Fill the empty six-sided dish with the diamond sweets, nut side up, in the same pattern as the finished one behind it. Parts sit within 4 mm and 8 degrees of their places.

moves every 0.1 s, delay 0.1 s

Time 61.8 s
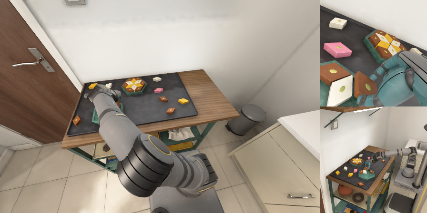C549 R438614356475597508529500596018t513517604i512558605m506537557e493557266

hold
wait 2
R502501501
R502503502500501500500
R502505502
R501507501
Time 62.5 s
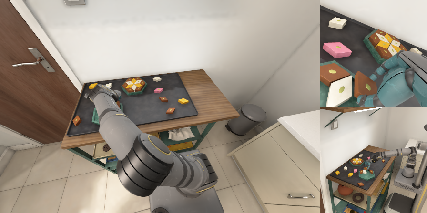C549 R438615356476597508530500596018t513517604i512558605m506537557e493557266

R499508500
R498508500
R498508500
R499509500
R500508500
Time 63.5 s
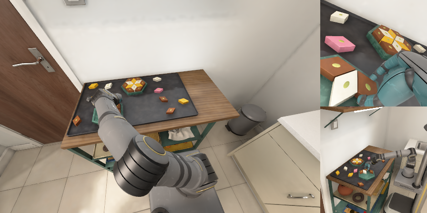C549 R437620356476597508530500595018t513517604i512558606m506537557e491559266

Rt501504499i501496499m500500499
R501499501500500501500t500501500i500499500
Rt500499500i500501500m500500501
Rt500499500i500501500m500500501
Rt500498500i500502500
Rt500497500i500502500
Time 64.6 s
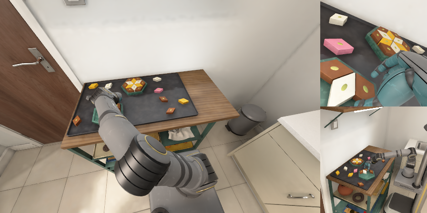C549 R438617357476597508530500595034t512507604i512571606m506537559e492558266

R534485542498485491500
R544493555498481488500
R550496564498478487500
R554498568499476486500
R556498569500475485500
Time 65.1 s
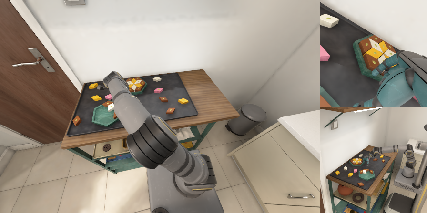C549 R450612371486599502512500599038t512505604i512573606m506537562e496555278

R557499569501475485500
R557499569502475485500
R558499569503475485500
R558500569504475485500
R555500565505476486500
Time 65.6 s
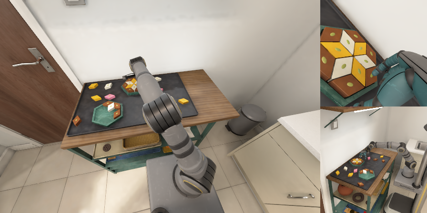C549 R471612397506600501479500598038t512505604i512573606m506537562e502558298

R551501560506478488500
R544502550505481490500
R536503540505485492500
R525506527503490495500
R514508516502494497500
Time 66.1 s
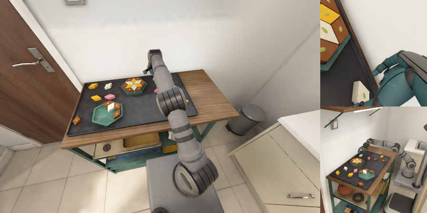C549 R489612419520597510453501588038t512505604i512573606m506537562e510568315

R507507508
hold
hold
hold
hold
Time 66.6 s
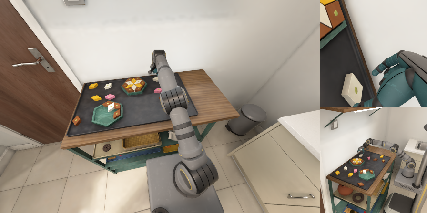C549 R493615423522597513449500586038t512505604i512573606m506537562e512570319

hold
hold
hold
R500500499
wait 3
R501506500t500504500i500499500
R503512501t500506500i500497500
R503518502
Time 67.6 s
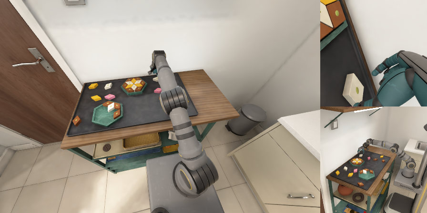C549 R493615423522597513449500586036t512506604i512573606m506537562e512570319

R504520502t500505500i500497500
R504518502t500504500i500497500
R503514501t500504500i500497500
R502508501t500503500i500496500
Rt500504500i500495500
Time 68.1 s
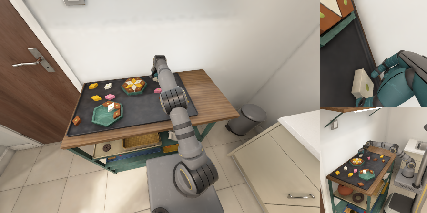C549 R494622423522597513449500586027t513513604i512568606m506537562e512571319

Rt500504500i500495500
R501500500t500504500i500494500
Rt500504500i500493500
R501499500t500504500i500493500
R501493500t500500499i500497499
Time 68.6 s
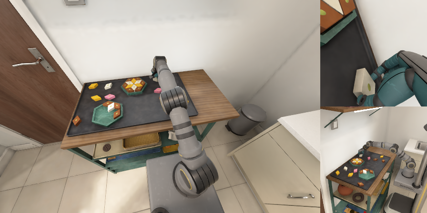C549 R494623423522597513449500586019t513517605i512561606m506537562e512571319

R500486499t500504499i501494498m500500499
R498475496500501500500t500506499m500500497
R493467490500503500500i501495499
R481468475500507500500m500500497e484480475
R469475459500512500500t501506499m500500497e474473460
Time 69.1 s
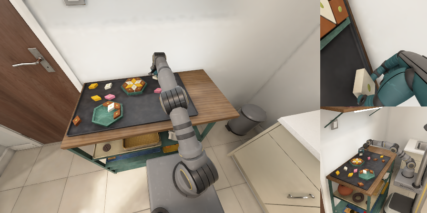C549 R493616422522597513450500587018t513517604i513559605m506537560e512570318

R457485442500516500500e467470446
R450492432500519500500
R447496426500521500500m500500498
R445498424500522500500
R445499423500522500500
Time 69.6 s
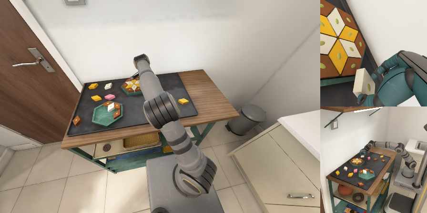C549 R476611400525597508469500595017t513518604i513559605m506537557e501560300

R444499423500522500500
R444500423500523500500
R444500423500523500500
R443499423500523499500e472518463
R444499424500522499500
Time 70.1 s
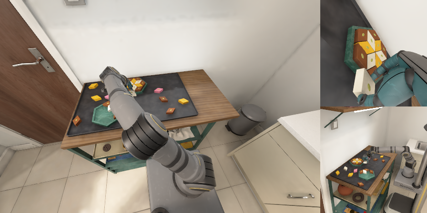C549 R454611371525597500498500600017t513518604i513559605m506537556e491559281

R447499427500521499500
R451500433500519500500
R459503443500516500500
R467505455500513500500
R479509470
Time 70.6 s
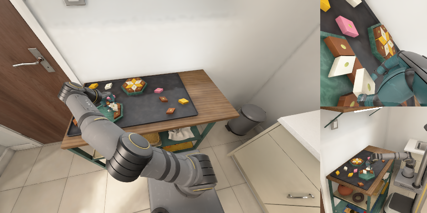C549 R435611345525597495523499597017t513518604i513559605m506537556e482568272

R488511483499505500500
R496509493
hold
hold
R501501500
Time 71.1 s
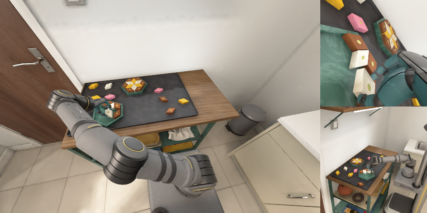C549 R431614339525597493529500596017t513518604i513559605m506537556e479572271

hold
hold
R500501501
R500503501500499501500
R500506501
R501507501
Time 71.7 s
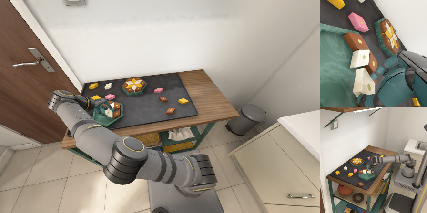C549 R431615339525597493529500596017t513518604i513559605m506537556e479572271

R501508501
R502508501
R502508501
R502509501
R501508501
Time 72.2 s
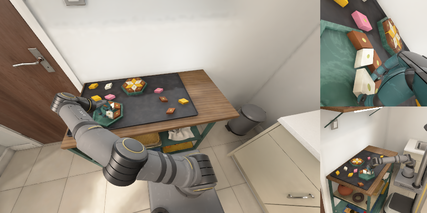C549 R431618339524597493528500596017t513518604i513559605m506537556e479572270

R501507500
hold
hold
hold
hold
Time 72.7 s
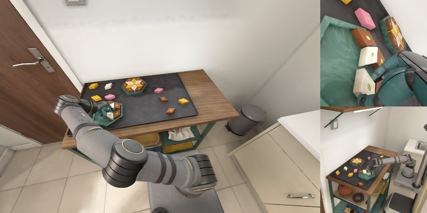C549 R431620339524597493528500596017t513518604i513559605m506537556e478572270

hold
hold
R501500502
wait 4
Rt500502500i500497500
Rt500501500i500500501
Rt500499500i500501500
Rt500498500i500502500
Rt500498500i500502499
R501498500t500497500i500503500
R501492500t500497500i500504500
R501484500m500500503
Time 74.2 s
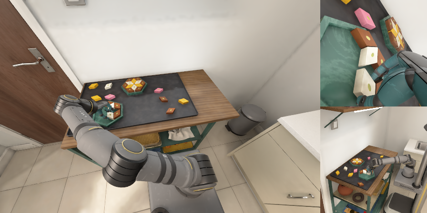C549 R431621340524597493528500596021t513515604i513562605m506537556e478572270

R501475501m500500505
R501470501
R501470501i500501500m500500504
R501474500
R501482500
